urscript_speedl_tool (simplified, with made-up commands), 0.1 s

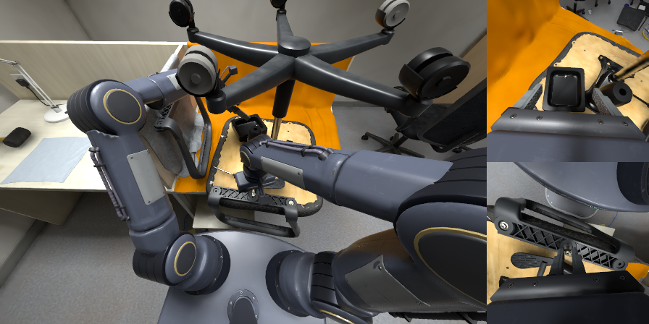R 34 520 240, 0 100 0, -96 0 -27, 14. L -5 436 585, 61 76 23, 34 1 -94, 100. Base. Head 9 54. Camera 648, 0 81 58, 100 0 0

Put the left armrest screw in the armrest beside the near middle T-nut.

right: speedl(in_tool([-0.006, 0.004, 0.007, 0.00, 0.00, 0.00]), a=5)
right: rq_move(255)
left: speedl(in_tool([0.000, 0.000, 0.000, 0.00, 0.00, 0.00]), a=5)
left: rq_move(24)
set_base([0.000, 0.000, 0.00])
set_head([0.00, 0.00])
